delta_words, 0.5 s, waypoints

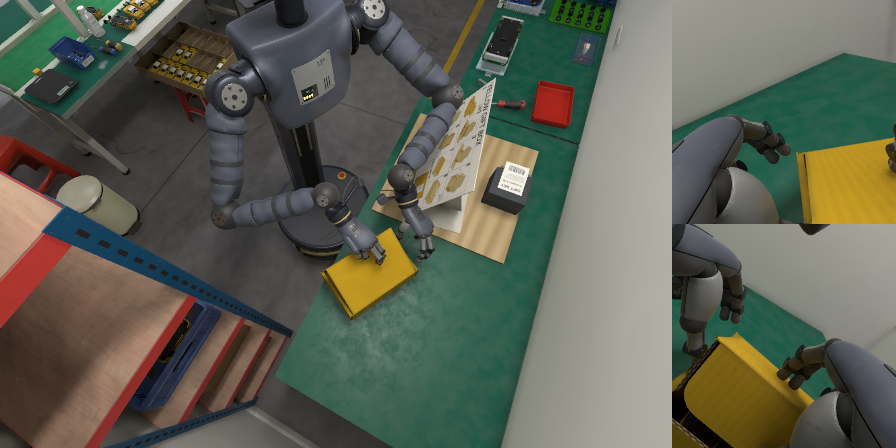R 47 892 308, 20 95 -22, 66 -30 -69, 66, tips 15 6 124, 24 87 126, 6 85 125, -10 41 61, -21 40 55. L 167 916 321, -17 87 -46, -72 21 67, 67, tips 15 -6 125, 24 -88 126, 7 -88 125, -10 -41 66, -21 -40 59. Base. Camera 1815, -5 91 41, 100 6 0

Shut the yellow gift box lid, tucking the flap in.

R left 4 down 22 away 3 tipnear 1 tipright 1 close 11t500502500i500501500m500501500r499500502l500500502 L left 1 down 11 near 3 tipright 1 open 1t501500500i500500500m500500500r500500500l499500499 B500500500
